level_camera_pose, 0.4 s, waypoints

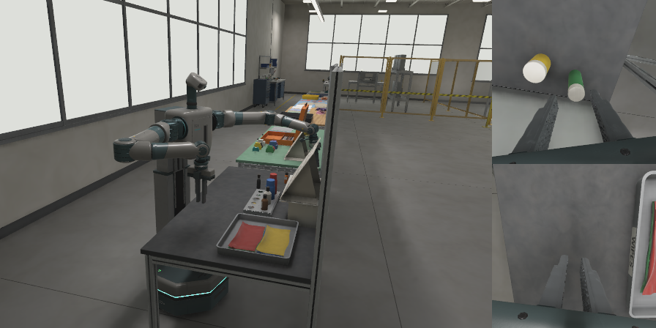R -201 674 1590, -1 100 0, 91 0 -41, 20. L 529 712 2396, 19 98 1, -9 1 100, 53. Base. Camera 832, 1 29 96, 100 -3 0
R450668647499600500591500459020 L632678849519598501491501600053 B500500500

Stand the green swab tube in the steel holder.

L635679850520598502490500600053
